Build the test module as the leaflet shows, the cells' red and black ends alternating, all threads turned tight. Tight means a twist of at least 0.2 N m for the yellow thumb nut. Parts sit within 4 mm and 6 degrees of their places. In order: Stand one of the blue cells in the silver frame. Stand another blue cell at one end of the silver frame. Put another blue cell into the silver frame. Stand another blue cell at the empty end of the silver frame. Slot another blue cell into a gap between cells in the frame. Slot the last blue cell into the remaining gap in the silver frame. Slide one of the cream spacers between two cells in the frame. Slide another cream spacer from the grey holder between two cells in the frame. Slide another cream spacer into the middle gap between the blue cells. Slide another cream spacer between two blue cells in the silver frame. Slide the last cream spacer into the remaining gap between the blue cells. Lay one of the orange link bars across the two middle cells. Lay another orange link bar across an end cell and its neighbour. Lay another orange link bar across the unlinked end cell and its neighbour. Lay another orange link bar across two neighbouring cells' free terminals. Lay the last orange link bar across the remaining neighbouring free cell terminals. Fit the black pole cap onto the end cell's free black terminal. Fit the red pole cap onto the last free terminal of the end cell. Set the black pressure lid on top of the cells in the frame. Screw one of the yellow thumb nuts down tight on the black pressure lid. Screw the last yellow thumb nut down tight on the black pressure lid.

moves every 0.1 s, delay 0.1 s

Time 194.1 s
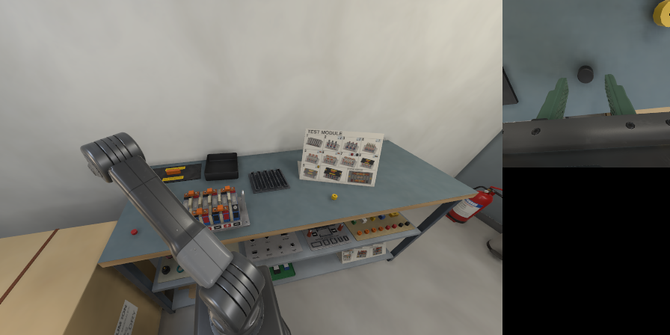C539 R359663395500600500516500401045e416560336 E489538

R501515499
R501518500
R501515500
R502509499
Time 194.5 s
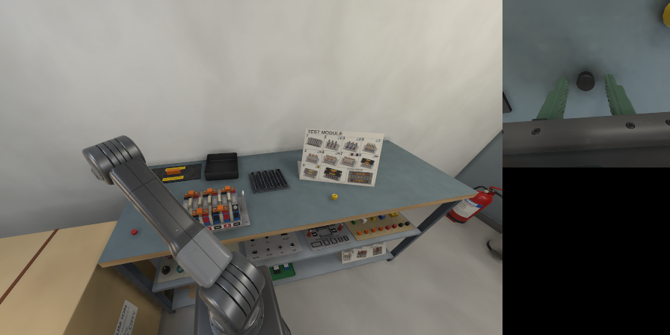C539 R359670395500600500516500401045e414564337 E489538

hold
R501499499
R501498499500500500471
R501499499
hold
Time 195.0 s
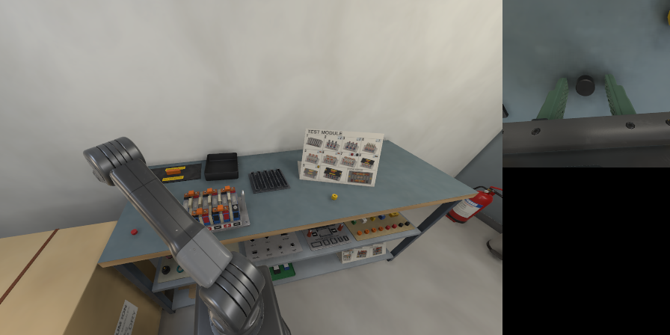C539 R359671395500600500516500401045e414564337 E489538

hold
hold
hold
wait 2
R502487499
